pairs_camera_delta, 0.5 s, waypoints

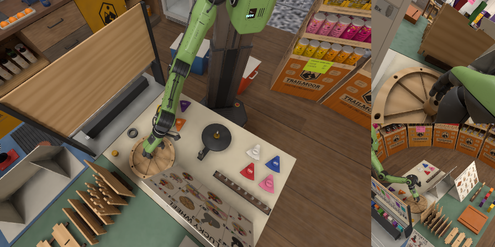R -146 141 827, 6 46 89, -81 55 -23, 55, tips 15 11 125, 24 82 126, 6 82 125, -10 40 66. Base. Camera 849, -6 -46 -89

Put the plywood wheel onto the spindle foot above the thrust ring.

position x=-32 y=+6 z=-3 rotation rx=-0.2 ry=+1.9 rz=+2.8 grip=-1 thumb thumb_x=+0 thumb_y=+0 thumb_z=+0 index index_x=+0 index_y=+0 index_z=+0 middle middle_x=+0 middle_y=-1 middle_z=+0 ring ring_x=+0 ring_y=+0 ring_z=+0 | base forward=+0 left=+0 turn_left=+0.0
